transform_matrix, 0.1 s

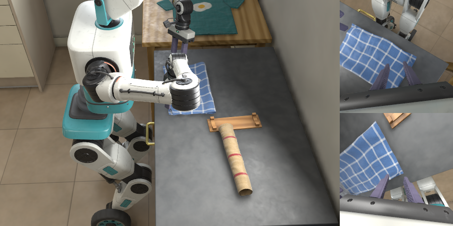R 289 -33 827, -9 20 -98, -58 -81 -11, 50. L 322 231 835, -12 -18 -98, -65 76 -6, 47. Base. Camera 276 -1199 1962, 0 70 -72, 100 -2 -1
right matrix: 0.807 -0.583 -0.095 0.289 -0.559 -0.806 0.197 -0.033 -0.191 -0.107 -0.976 0.827; gripper: 0.050
left matrix: -0.754 -0.645 -0.122 0.322 -0.622 0.762 -0.180 0.231 0.209 -0.060 -0.976 0.835; gripper: 0.047
base: 0.000 0.000 0.000

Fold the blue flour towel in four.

right matrix: 0.922 -0.374 -0.097 0.297 -0.359 -0.922 0.142 -0.032 -0.142 -0.097 -0.985 0.826
left matrix: -0.877 -0.457 -0.148 0.367 -0.445 0.889 -0.107 0.187 0.180 -0.028 -0.983 0.839; gripper: 0.050
